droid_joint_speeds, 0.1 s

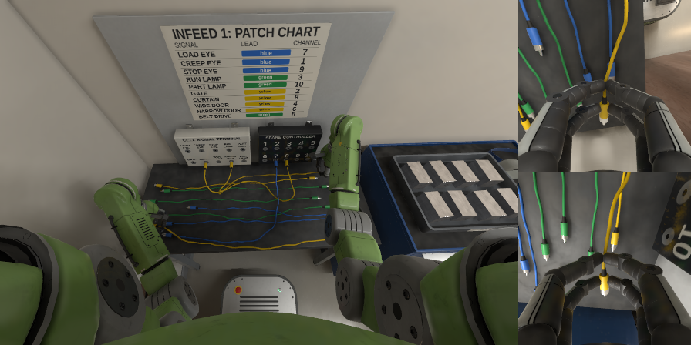R joints 9 11 34 64 128 138 108, 553 -274 94, 1 0 -100, 98 19 1, 0, tips 18 -8 144, 18 6 143, -18 10 145, -18 -12 145. L joints 35 -28 45 95 121 146 75, 326 373 72, -1 1 -100, -98 19 1, 0, tips 19 7 144, 18 -6 143, -18 -11 145, -18 11 145. Torso joints 816. Base. Head 0 57. Camera 101 -1 790, 54 0 -84, 0 -100 0

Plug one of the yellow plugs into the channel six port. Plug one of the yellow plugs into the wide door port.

[-0.35, -0.14, 0.26, -0.09, -0.15, 0.20, -0.83, 1.00, 0.000, 0.000, 0.000, 0.000, 0.000, 0.000, 0.000, 0.000, 0.000, 0.000, 0.000, 0.000, -0.68, 0.17, 0.27, -0.34, -0.22, 0.26, -0.32, 1.00, 0.000, 0.000, 0.000, 0.000, 0.000, 0.000, 0.000, 0.000, 0.000, 0.000, 0.000, 0.000, 0.000, 0.000, 0.000, 0.00, 0.00, 0.00]
